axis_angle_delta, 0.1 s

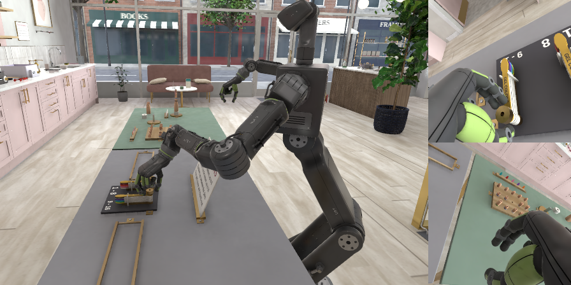R 437 -372 266, 1 0 -100, 98 20 0, 33, tips 15 23 124, 24 70 126, 6 71 125, -10 40 66, -22 39 60. L 470 386 63, 1 0 -100, -67 -74 -1, 32, tips 15 -23 124, 23 -70 125, 6 -71 125, -10 -40 66, -22 -39 60. Base. Camera -78 1172 561, 34 -88 -32, -93 -37 2

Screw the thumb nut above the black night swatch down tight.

right position: 0.0 0.0 0.0; thumb: 0.0 -0.1 0.0; index: 0.0 0.0 0.0; middle: 0.0 -0.1 0.0; ring: 0.0 0.0 0.0; little: 0.0 0.0 0.0
left position: 0.0 0.0 -0.2; rotation: 0.00 0.01 1.00 26.1; gripper: 2.1; thumb: 0.0 -0.5 0.0; index: 0.0 0.8 0.0; middle: 0.0 0.5 0.0; ring: 0.0 0.0 0.0; little: 0.1 0.0 -0.1
base: 0.0 0.0 0.0
